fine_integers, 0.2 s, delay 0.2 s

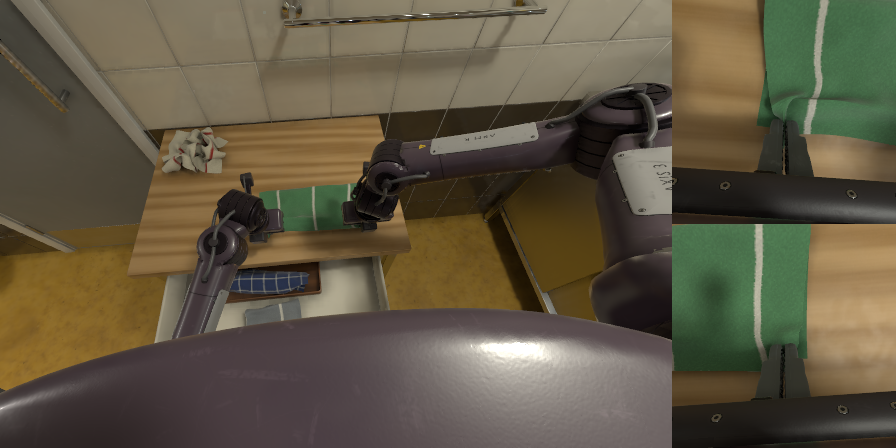R 464 -111 147, 30 2 -95, 2 -100 -2, 2. L 463 133 144, 29 -2 -96, -1 -100 1, 2. Base. Camera 119 -7 785, 47 -5 -88, -11 -99 0
46418,-11053,14736,-30846,-191,-4796,199,46312,13336,14357,30911,-188,4617,247,0,0,0

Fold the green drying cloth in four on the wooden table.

46424,-11022,14844,-30846,-193,-4775,312,46349,13346,14311,30918,-191,4602,318,0,-3,-1
